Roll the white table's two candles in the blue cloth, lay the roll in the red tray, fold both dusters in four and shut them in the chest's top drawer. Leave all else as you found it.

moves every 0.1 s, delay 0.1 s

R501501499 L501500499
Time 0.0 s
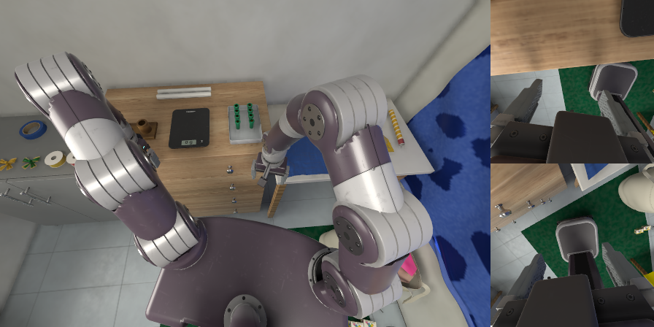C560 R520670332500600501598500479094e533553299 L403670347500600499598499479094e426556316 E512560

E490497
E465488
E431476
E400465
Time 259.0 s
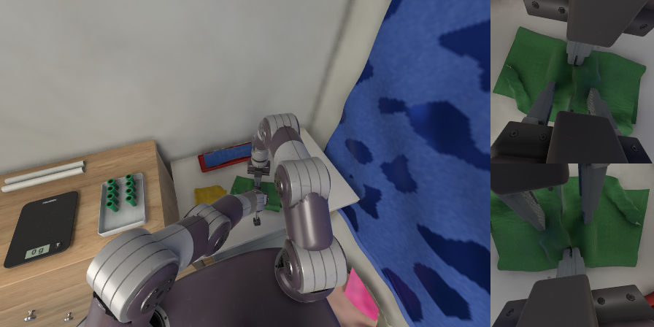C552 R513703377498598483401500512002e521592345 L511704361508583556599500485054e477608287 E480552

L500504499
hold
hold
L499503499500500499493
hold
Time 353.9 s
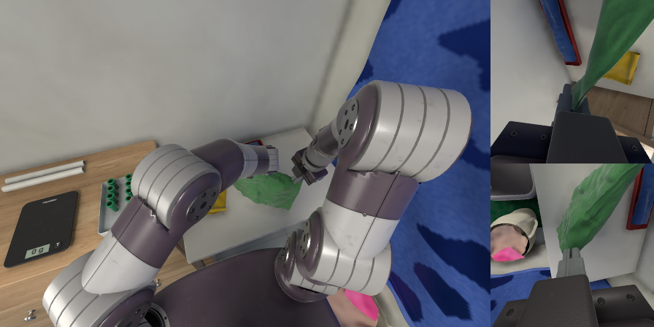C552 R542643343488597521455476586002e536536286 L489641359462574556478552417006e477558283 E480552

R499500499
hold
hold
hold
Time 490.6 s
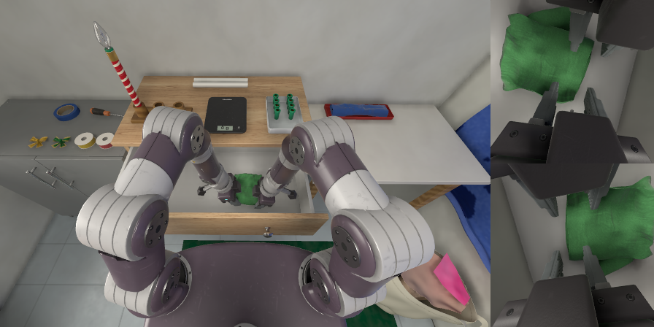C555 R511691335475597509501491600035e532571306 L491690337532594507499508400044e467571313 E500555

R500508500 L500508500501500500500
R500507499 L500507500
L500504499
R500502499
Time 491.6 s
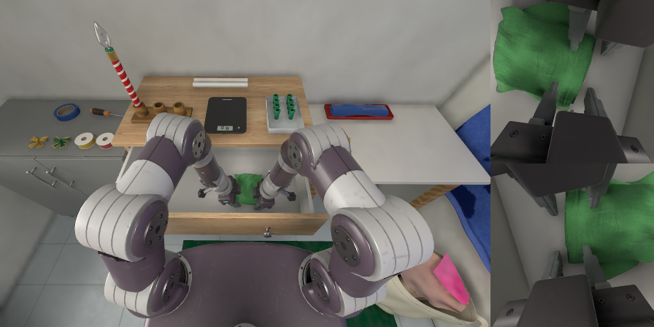C555 R511693335476597509501491600035e532573306 L491693337532594508499509400044e467573312 E500555

R500503500 L500502501
R500503504501500500495 L500502503500500500486e498500500
R500503504 L500502504e498501499
R499502504500500500496 L500502504500500500480e498500499
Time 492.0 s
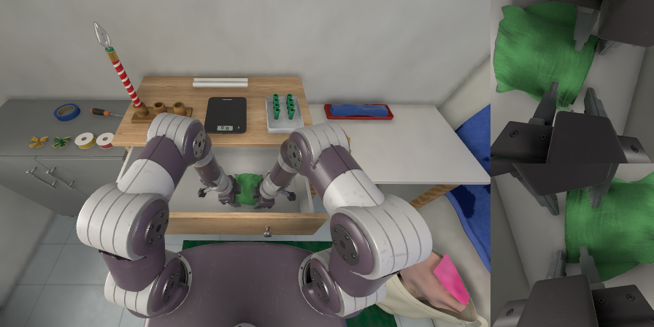C555 R511693336476597508501492600026e532573308 L491693338533594507499508400044e466573313 E500555

R499502504 L501501505e499500499
R500502503501500500494 L500501504501500500493e499499499
R500502503 L500501503
R500502503500500500496 L500501503500500500495
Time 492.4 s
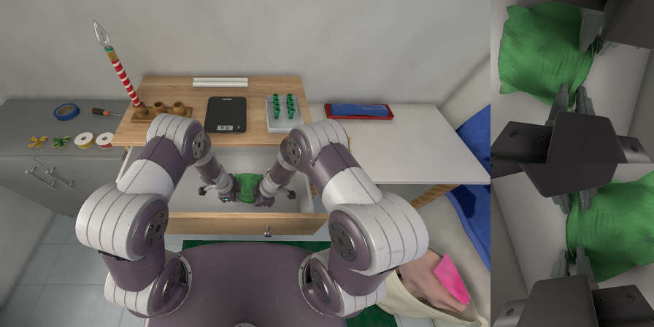C555 R511693337476597509501491600016e532573308 L491693340533594508499509400017e466574313 E500555

L500501503
R500502501 L500501502
R500502501 L500500501
hold
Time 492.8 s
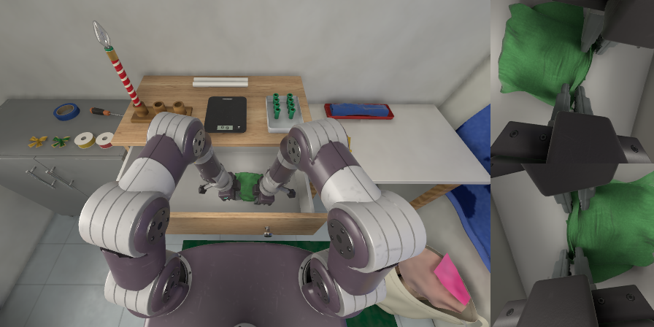C555 R511693338476597508501492600012e532573309 L491693341533594508499508400012e466574314 E500555

L500501500
hold
hold
R500502502500500500494 L500501502500500500494
R500502504500500500494 L500501504500500500494
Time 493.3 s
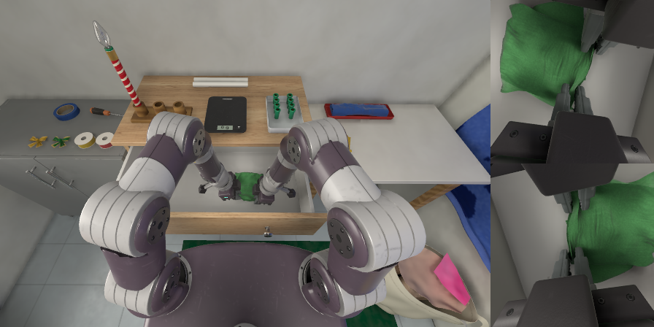C555 R511693338476597508501491600010e532573310 L491693341533594508499509400012e466574315 E500555

R500503502500500500500
hold
hold
hold
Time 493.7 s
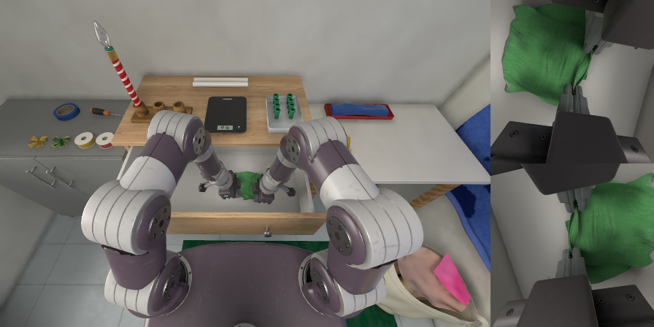C555 R511693339476597509501491600004e532573310 L491693343533594508499509400005e466574315 E500555

hold
R500493503499500500500 L500493503499499500500
R500483505497500500500 L500484506497499500500
R500478506496500500500 L500479506496500500495
R500477505496500500500 L500478505496500500500
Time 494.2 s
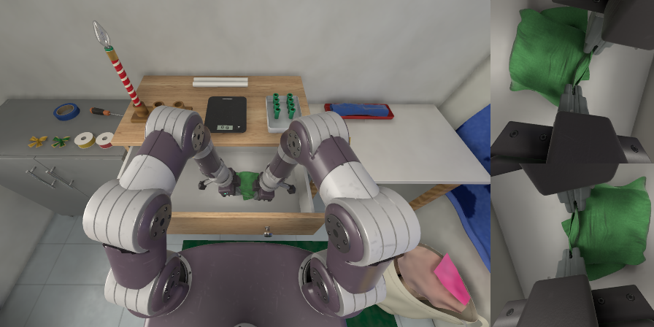C555 R511688341476597506501494600003e532567312 L491688344533594505499506400003e466568316 E500555

R500477505496500500500 L500477505496500500500
R500480505496500500500e501483505 L500479505496500500500e498484503
R500488503e501490503 L500487503e499489503
hold
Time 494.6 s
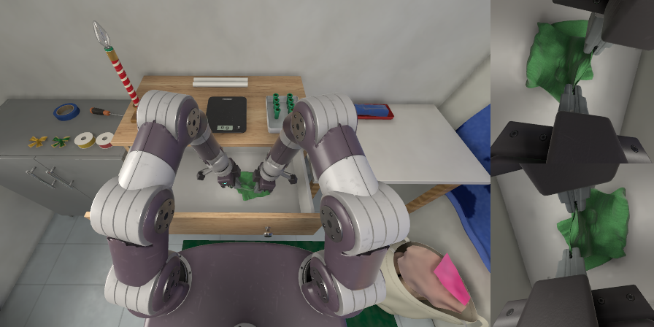C555 R511680344476597501501499600003e532562314 L491680347533594500499500400002e465564317 E500555

hold
hold
R505492508502497499500 L504492507502498499500
R509485518503495498500 L508483515504495498500
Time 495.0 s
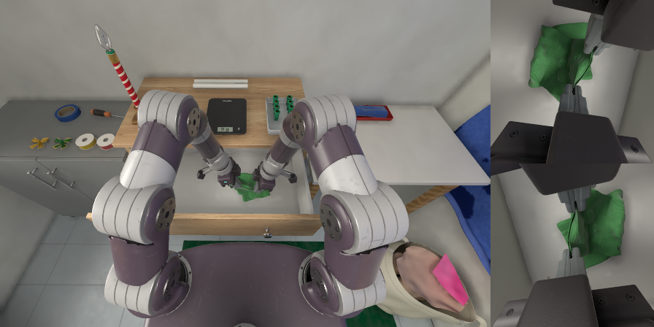C555 R511681343476597501501500600003e532563313 L491680347533594500499500400002e465564317 E500555

R511482522504494498500 L510479518505493498500
R510482523505493497500 L510479517506492497500
R508482522506492497500 L508480513506492497500
R506483521507492497500 L505481510507491497500
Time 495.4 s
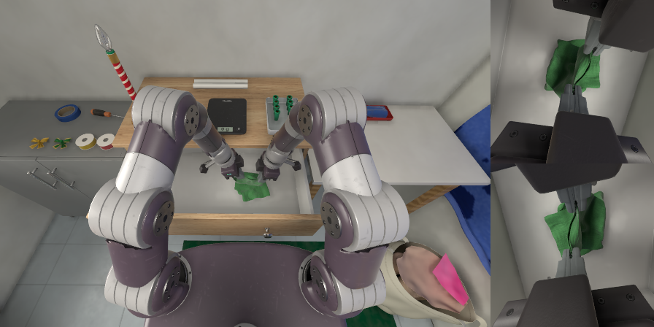C555 R515672353479598505491493599003e535558313 L496671355536593511510508401002e466558312 E500555

R503485520508492497500 L502483506508491497500
R500487518509491498500 L500487503509492498500
R497489514510491498500 L498490502509493498500
R497492511509493498500 L498492501508493498500
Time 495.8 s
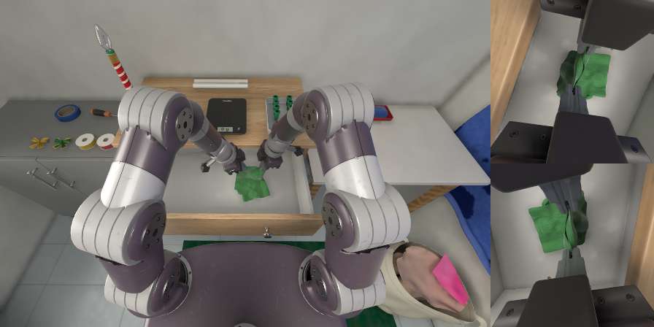C555 R516665362481597514478482596003e535556311 L497664358537589526523519404002e465555304 E500555

R498496506506496499500
R499499502
hold
hold
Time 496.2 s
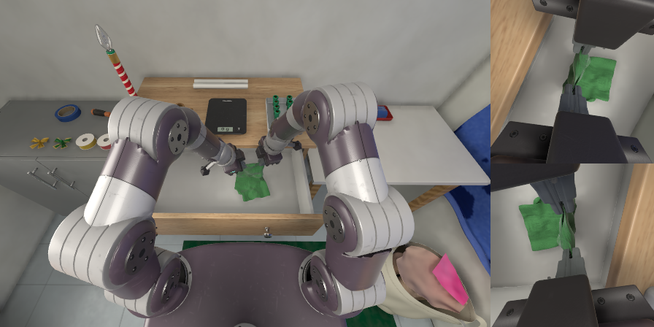C555 R515663365481596520472475593003e535555310 L496663358536587533527524407002e464556302 E500555

hold
hold
R501509495 L500508495
R502517491 L501516491
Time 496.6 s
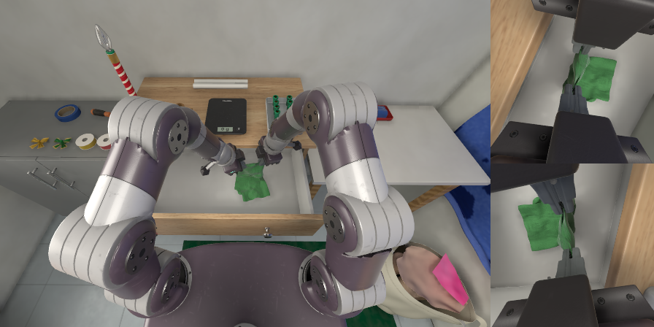C555 R515664364481596520473475593003e535556310 L496663358536587533527524407002e464557301 E500555

R503521489499500500500 L502521489
R503522488499500499500 L502521488499500500500
R504524485496500498500 L503523486496500499500e504514504
R504525483493500498500e499506505 L503526485494500498500e504512512
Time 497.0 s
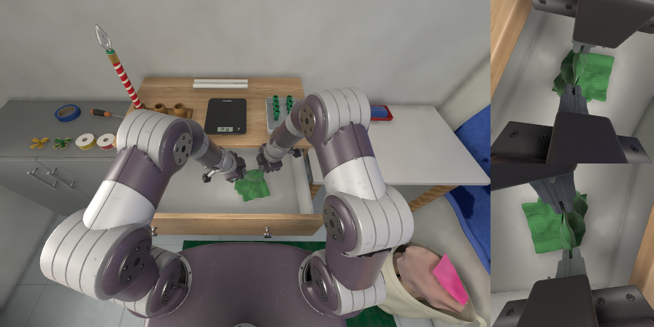C555 R516671361482596519472477593003e535559312 L497670354536587532527523407002e465562300 E500555

R505526483492500498500 L503526485492500498500
R505526483492500497500 L503526485491500497500
R504524485491500497500 L503525486491500497500
R503523486491500497500 L502524487491500497500
